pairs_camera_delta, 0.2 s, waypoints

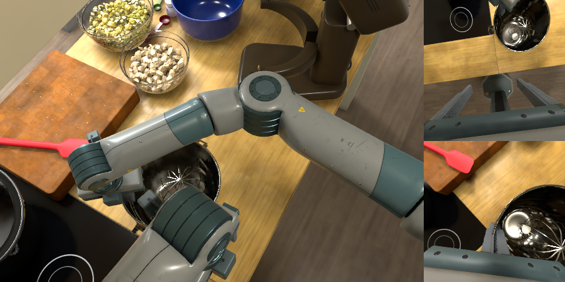R -202 135 945, 5 34 94, 98 -18 1, 4. L -4 220 659, 7 48 87, 50 -77 39, 128. Camera 1019, -6 -48 -87

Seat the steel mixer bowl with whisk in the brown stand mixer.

R: position x=-3 y=-28 z=-54 rotation rx=+0.5 ry=+1.2 rz=-0.8 grip=-4 | L: position x=+0 y=+1 z=-1 rotation rx=+0.1 ry=-0.1 rz=+0.0
